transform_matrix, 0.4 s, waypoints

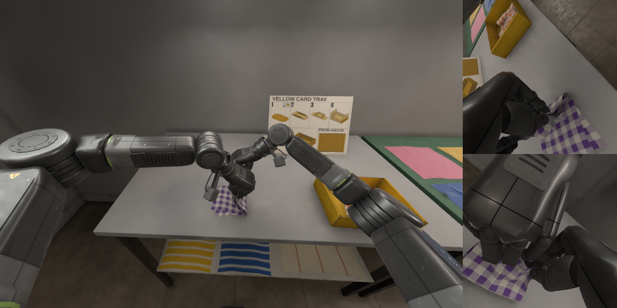R 524 -5 930, 0 15 -99, -2 99 15, 0, tips 16 38 125, 21 51 126, 5 47 125, -12 47 121, -28 49 109. L 445 -7 930, 22 15 -96, -1 99 15, 0, tips 13 -39 125, 21 -50 126, 4 -50 127, -12 -47 121, -28 -49 109. Base. Head 2 34. Camera 117 3 1360, 79 3 -62, 4 -100 0
right matrix: -1.000 -0.016 0.003 0.524 -0.015 0.989 0.148 -0.005 -0.006 0.148 -0.989 0.930; gripper: 0.000; thumb: 0.016 0.038 0.125; index: 0.021 0.051 0.126; middle: 0.005 0.047 0.125; ring: -0.012 0.047 0.121; little: -0.028 0.049 0.109
left matrix: -0.976 -0.012 0.219 0.445 0.021 0.989 0.146 -0.007 -0.218 0.147 -0.965 0.930; gripper: 0.000; thumb: 0.013 -0.039 0.125; index: 0.021 -0.050 0.126; middle: 0.004 -0.050 0.127; ring: -0.012 -0.047 0.121; little: -0.028 -0.049 0.109
base: 0.000 0.000 0.000
head: 0.036 0.594

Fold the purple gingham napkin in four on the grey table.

right matrix: -1.000 -0.014 0.000 0.524 -0.014 0.983 0.185 0.017 -0.002 0.184 -0.983 0.917; thumb: 0.020 0.077 0.103; index: 0.019 0.028 0.115; middle: 0.005 0.036 0.119
left matrix: -0.976 -0.011 0.216 0.445 0.031 0.981 0.191 0.015 -0.214 0.193 -0.958 0.916; thumb: 0.020 -0.078 0.103; index: 0.018 -0.027 0.114; middle: 0.006 -0.036 0.119
head: 0.034 0.594
